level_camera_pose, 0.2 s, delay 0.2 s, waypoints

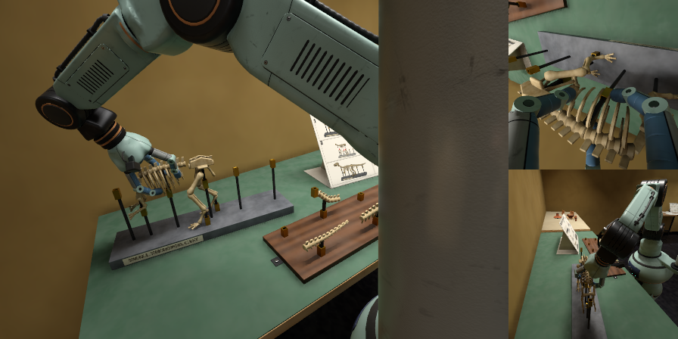R -254 234 539, 39 84 37, -92 37 13, 57, tips 0 -35 146, 29 19 146, -34 19 147. Base. Camera 408, -4 39 92, 100 9 0
R437558385539584537408537513057t500500500i500500500m500500500 B500500500

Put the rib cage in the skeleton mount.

R437560385538585537408536513042t499508498i492499498m514489496
